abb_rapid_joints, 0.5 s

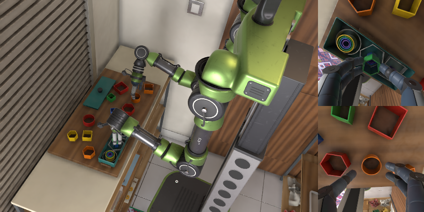R joints -2 10 94 40 -107 93, 515 -153 925, 0 -2 -100, 18 -98 2, 60, tips 0 -39 146, 12 38 147, -12 38 147. L joints 2 -8 115 32 -83 128, 448 163 932, -1 1 -100, 60 -80 -2, 30, tips 0 25 145, 12 -23 146, -12 -23 147. Torso joints 721. Base. Camera 6 901 2162, 22 -62 -75, -89 -44 11
T_ROB_R: MoveAbsJ [-2.2,10.4,94.2,39.6,-106.6,92.9], vmax, fine, tool0;
T_ROB_R: g_MoveTo 60.1;
T_ROB_R: Set_thumb [0.0,-39.2,145.5];
T_ROB_R: Set_index [11.5,38.0,146.8];
T_ROB_R: Set_middle [-11.5,38.0,146.6];
T_ROB_L: MoveAbsJ [1.9,-7.5,114.8,32.0,-83.3,128.2], vmax, fine, tool0;
T_ROB_L: g_MoveTo 30.2;
T_ROB_L: Set_thumb [0.0,24.6,145.0];
T_ROB_L: Set_index [11.5,-22.7,146.3];
T_ROB_L: Set_middle [-11.5,-22.7,146.6];
Set_torso [721.5];
Set_base [0.0,0.0,0.0];

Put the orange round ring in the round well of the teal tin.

T_ROB_R: MoveAbsJ [-2.1,10.1,90.9,38.9,-103.8,90.4], vmax, fine, tool0;
T_ROB_R: g_MoveTo 54.7;
T_ROB_R: Set_thumb [0.0,-35.2,145.5];
T_ROB_R: Set_index [11.5,34.0,146.8];
T_ROB_R: Set_middle [-11.5,34.0,146.6];
T_ROB_L: MoveAbsJ [1.8,-7.5,112.0,32.1,-81.2,127.6], vmax, fine, tool0;
T_ROB_L: g_MoveTo 15.6;
T_ROB_L: Set_thumb [0.0,17.0,142.8];
T_ROB_L: Set_index [11.5,-16.9,145.0];
T_ROB_L: Set_middle [-11.5,-16.6,145.0];
